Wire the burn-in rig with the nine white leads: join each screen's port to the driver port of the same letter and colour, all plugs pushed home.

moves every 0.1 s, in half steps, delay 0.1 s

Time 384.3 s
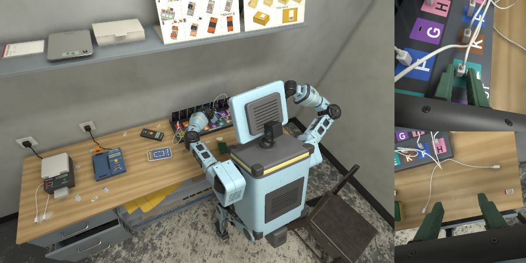C551 R646733496490597524592500540056e721708463 L566793515566570528540499408020e509743426

L483440494
L479424495498496498500
L479420495492490497500e477450491
L482432500485480494500
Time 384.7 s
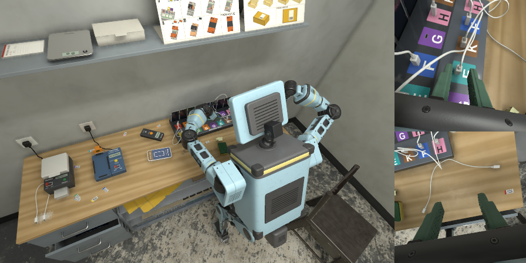C551 R646733496490597524592500540056e721708463 L562781513566570529542498409025e504737424

L482448504479470491503
L481470508470462486500
L479484511466456482500
L479492513463452480500
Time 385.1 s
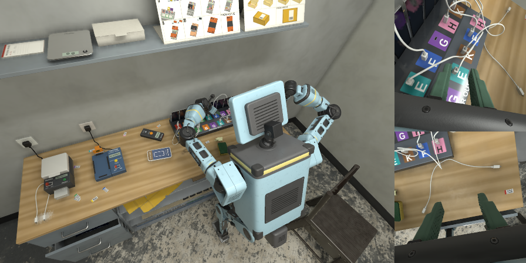C551 R646733496490597524592500540056e721708463 L558769514564570531559481422028e501729423

L477494513463452480500e498484496
L477494513465452480500e498480498
L479494513465450480500
L479494513465450478500
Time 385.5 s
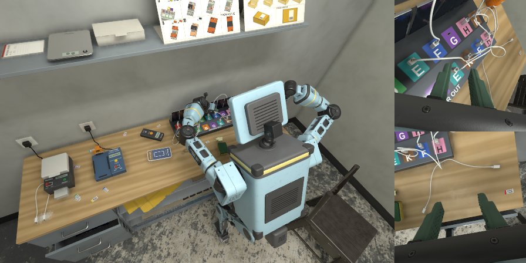C551 R646733496490597524592500540056e721708463 L553768517562570535577454456028e501726423

L479494513467452478500
L481494512471458479500
L485496510476466483500
L491496505482474488500
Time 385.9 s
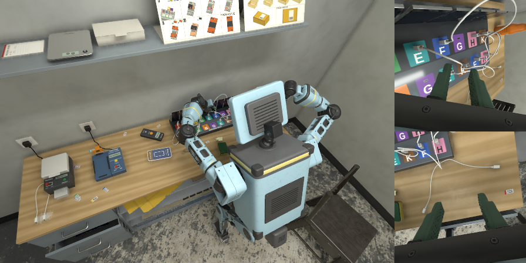C551 R646733496490597524592500540056e721708463 L549766520560569540576435497028e501724422

L494498503489484491500
L496498502496492497500
hold
L500500500500500500500
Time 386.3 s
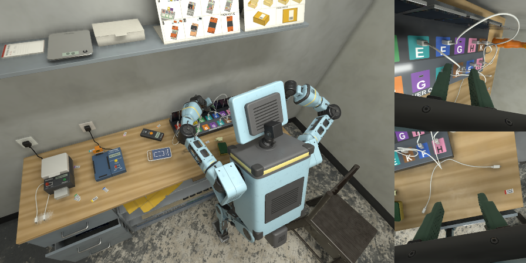C551 R646733496490597524592500540056e721708463 L547766521559569541571431514028e500723422

hold
B500500499
B499499493
B496497482
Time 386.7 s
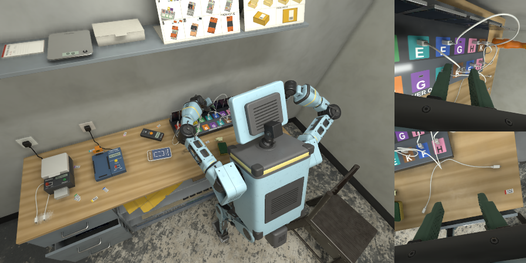C551 R646733496490597524592500540056e721708462 L548766521559569541571431514028e500723422

B493495470
B490493458
B488491447
B486490438
